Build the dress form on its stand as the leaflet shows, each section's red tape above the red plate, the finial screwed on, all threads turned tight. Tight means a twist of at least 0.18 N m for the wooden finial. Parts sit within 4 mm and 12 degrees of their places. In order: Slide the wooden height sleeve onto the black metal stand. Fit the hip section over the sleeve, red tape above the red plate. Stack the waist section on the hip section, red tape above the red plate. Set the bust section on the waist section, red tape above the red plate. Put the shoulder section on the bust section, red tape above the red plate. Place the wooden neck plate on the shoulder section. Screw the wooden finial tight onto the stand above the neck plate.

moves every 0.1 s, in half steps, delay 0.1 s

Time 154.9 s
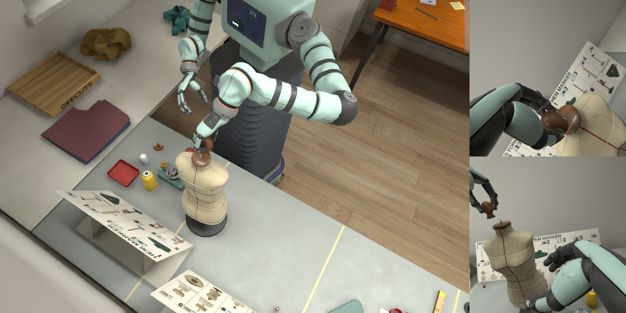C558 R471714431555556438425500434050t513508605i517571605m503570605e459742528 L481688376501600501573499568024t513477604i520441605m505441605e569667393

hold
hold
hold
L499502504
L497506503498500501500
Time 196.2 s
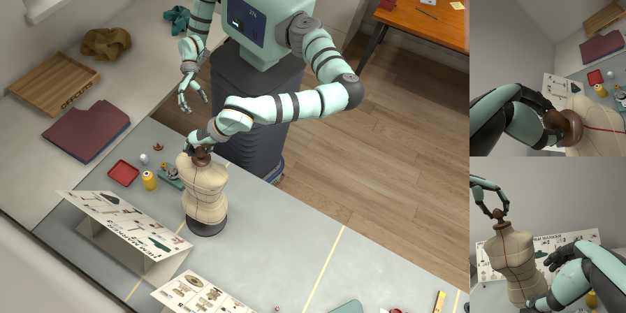C558 R471714432555556438425500434050t513508605i517571605m503570605e459742528 L478694373501600499600499494023t513477604i520441606m505443605e569654395

L501496506502604500500t502484495i498512496m500508497
L501496506500594500500t502486496i499510498m500507498e399536495
L501498506500556500500t502487497m500506498
hold
Lt501488497i498510497
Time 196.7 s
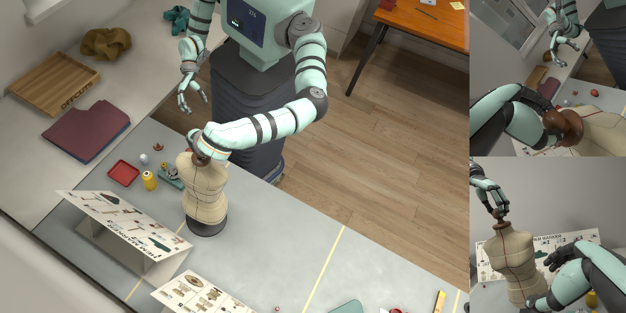C558 R471714431555556438425500434050t513508605i517571605m503570605e459742528 L477694373499600501562501421023t513478604i520442606m505444605e549663393

Lt501488497m500505499
Lt502490498i499508498m500504499
Lt502493498i500505499m500503499
Lt501498500i500502500m500501500
L503498505500486500500t500501500i500499500m500499500e511514496
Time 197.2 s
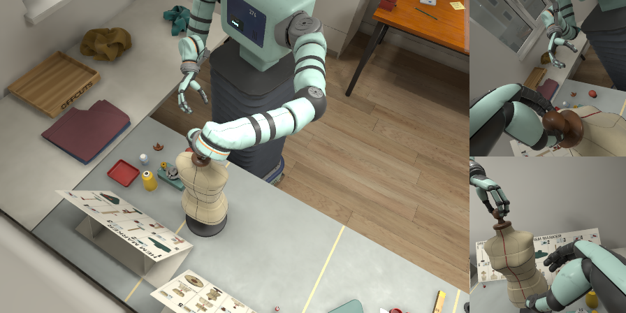C558 R471714432555556438425500434050t513508605i517571605m503570605e459742528 L477694374499600500561501421024t512479604i520442605m505443605e549663393

L503498503499446498500t500501500i500499500
L503498503499410498500t500501500i500498500m500498500
L503494503500396500500t500502500i500498500m500498500
L503496503500392502500t500504500i500496500m500497500
L501496502500392502500i499497500m500497499
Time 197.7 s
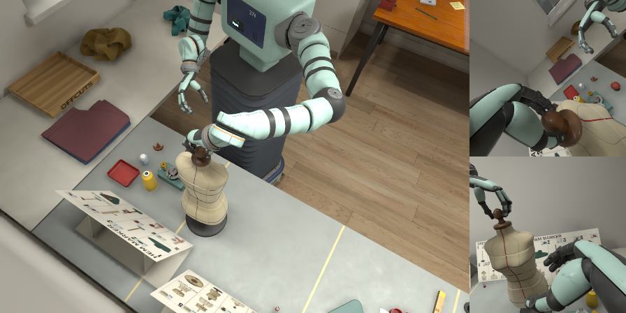C558 R471714432555556438425500434050t513508605i517571605m503570605e459742528 L478694374501600500594499466029t512481604i520439606m505440605e563663393

L499496504500394502500
L499496506498394501500m500499500
L499494506498394501500m500501500
L499494506497394503500t501500500i501501499m500501500
L499496506498392501500
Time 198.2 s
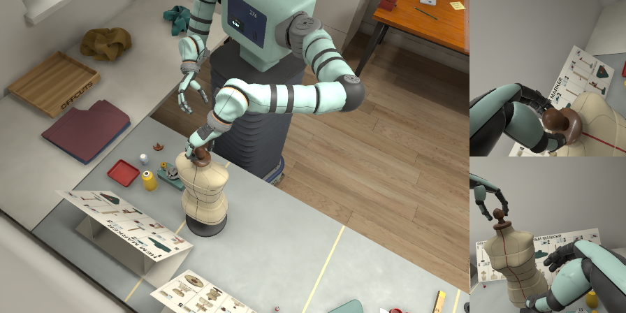C558 R471714432555556438425500434050t513508605i517571605m503570605e459742528 L478694374502600501578498562035t512484604i519436606m505437605e570654395

L499496506498392501500m500499500
L499494504498394501500
L499494506498394500500e408452518
L499494506497396497500
L499494504497404497500
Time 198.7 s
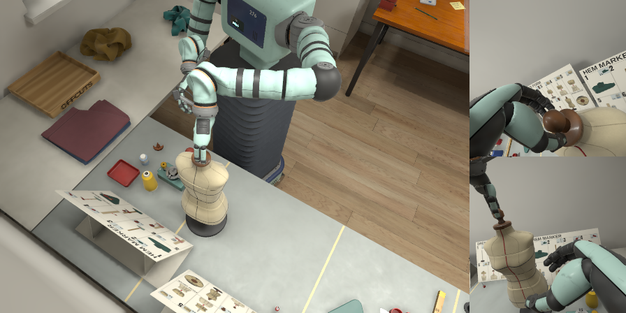C558 R471714432555556438425500434050t513508605i517571605m503570605e459742528 L478694374500600502489498599035t512484604i520437605m505437605e551644397

L499498506498414500500e414450544
L499494504498436500500e431448548
L501490502496470499500
hold
hold
